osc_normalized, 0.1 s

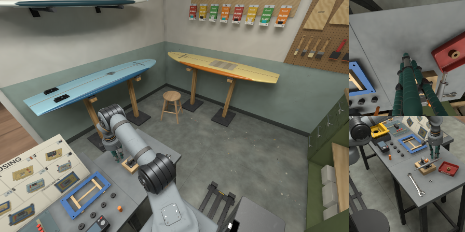R 636 -149 14, 0 0 -100, 57 -82 0, 25. Base. Camera -9 100 853, 46 -63 -63, -81 -59 0

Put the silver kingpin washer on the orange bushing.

[-0.001, 0.000, 0.059, 0.000, 0.000, 0.000, 0.79, 0.000, 0.000, 0.000]
